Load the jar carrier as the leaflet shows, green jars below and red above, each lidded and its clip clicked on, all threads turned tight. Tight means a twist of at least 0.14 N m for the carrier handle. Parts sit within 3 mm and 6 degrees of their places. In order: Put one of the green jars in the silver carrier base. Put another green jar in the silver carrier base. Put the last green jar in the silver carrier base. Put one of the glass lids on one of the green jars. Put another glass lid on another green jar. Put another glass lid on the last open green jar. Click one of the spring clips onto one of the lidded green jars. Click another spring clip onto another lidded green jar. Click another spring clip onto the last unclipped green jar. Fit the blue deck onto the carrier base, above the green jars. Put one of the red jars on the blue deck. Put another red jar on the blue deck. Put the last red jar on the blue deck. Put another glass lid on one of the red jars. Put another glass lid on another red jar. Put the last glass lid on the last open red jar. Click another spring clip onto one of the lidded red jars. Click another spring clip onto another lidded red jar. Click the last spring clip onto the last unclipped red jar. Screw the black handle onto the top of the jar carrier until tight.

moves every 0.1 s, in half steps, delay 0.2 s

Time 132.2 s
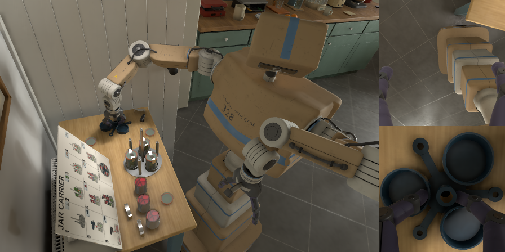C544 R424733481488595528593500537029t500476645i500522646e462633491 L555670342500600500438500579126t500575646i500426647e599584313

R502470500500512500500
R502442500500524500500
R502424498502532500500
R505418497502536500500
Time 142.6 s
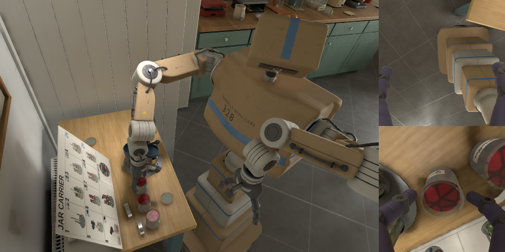C544 R471723388500600500471500404064t500459646i500540647e475623434 L555670342500600500438500579126t500575646i500426647e599584313

Rt500505501i500495500
hold
Rt500505500i500495500
Rt500505500i500495500
Rt500505500i500495500
Rt500505500i500495500
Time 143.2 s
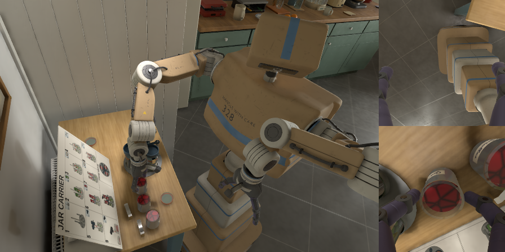C544 R471723388500600500471500404051t500466646i500534647e475623434 L555670342500600500438500579126t500575646i500426647e599584313

Rt500501500i500499500
Rt500507498i500490498
Rt500513497i500480495
Rt500518495i500474492
R502492502
R502472502t500518495i500474492
R502446502e499462506
R503424507e500446510
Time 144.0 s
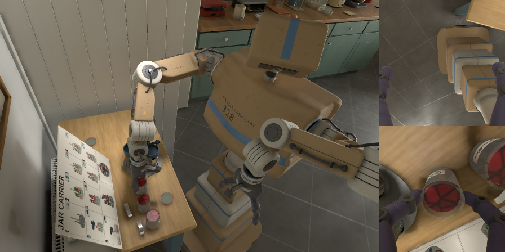C544 R471722388500600500471500404046t500469646i500532646e475622435 L555670342500600500438500579126t500575646i500426647e599584313

R504410511e499444516
R505402519500496500500e500436524
R509406530500490500500
R512414545500488500500
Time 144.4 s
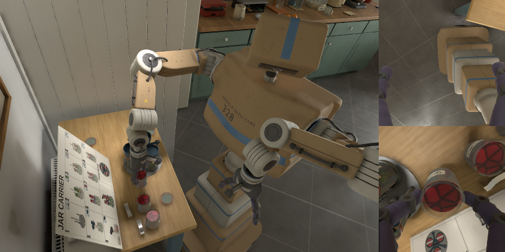C544 R472705389500600500471500404046t500469646i500532646e474609440 L555670342500600500438500579126t500575646i500426647e599584313

R516422558500488498500
R519436575502490498500
R523452585502490498500
R524470583
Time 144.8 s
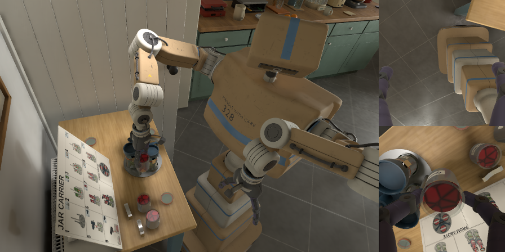C544 R474688399500600499479499402046t500469646i500532646e472597453 L555670342500600500438500579126t500575646i500426647e599584313

R523484577e491486563
R517508554
R510526532
R505522515
